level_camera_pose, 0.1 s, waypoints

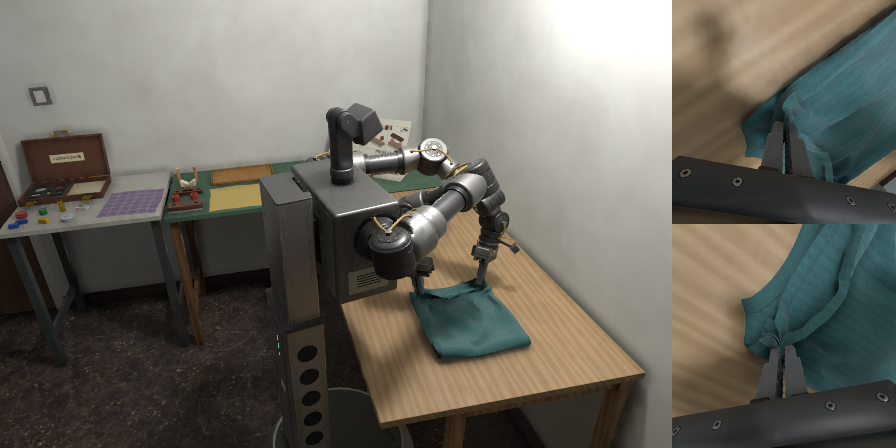R 237 993 1342, 18 98 -4, 81 -17 -55, 5. L 444 995 1384, -20 94 -29, -52 -35 -78, 5. Base. Camera 1044, -2 48 88, 100 4 0
R559748585518598496581483445005 L611749596480594471448465422005 B500500500

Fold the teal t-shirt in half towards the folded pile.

R559750586526597497580477445007 L611751598471585456452448429007
